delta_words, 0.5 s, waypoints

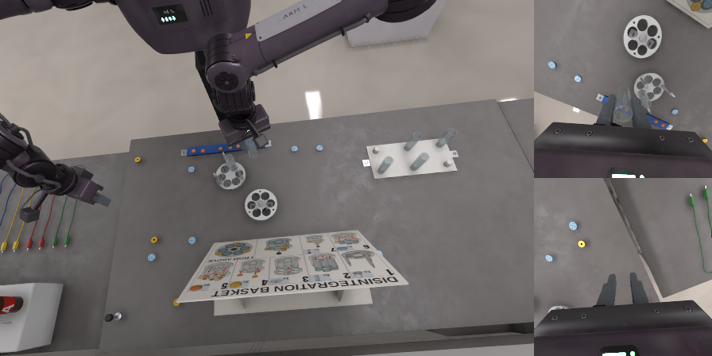R -500 634 225, 0 100 0, -95 0 31, 23. L -97 621 363, 1 100 0, -90 1 -43, 25. Base. Camera 790, -8 92 39, 100 9 0

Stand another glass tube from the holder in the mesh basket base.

R right 0 L left 63 up 1 near 9 cw 1 close 6 B500500500
